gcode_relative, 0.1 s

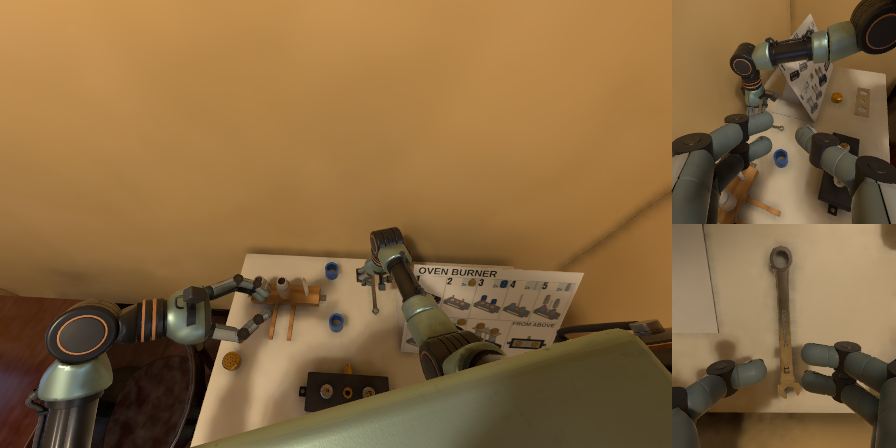R 470 -231 59, 0 0 -100, 22 97 0, 24, tips 0 -21 129, 12 20 131, -12 20 131. L 331 73 401, 11 -88 -47, -99 -7 -11, 18, tips 0 18 145, 12 -17 146, -12 -17 146. Base. Head -13 53. Camera 125 -17 884, 58 -14 -80, -23 -97 0

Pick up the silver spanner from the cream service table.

T1 G91 G1 X0.9 Y0.2 Z-12.9 A0.0 B0.0 C0.0 S24.3
T2 G91 G1 X0.0 Y0.0 Z0.0 A0.0 B0.0 C0.0 S17.6
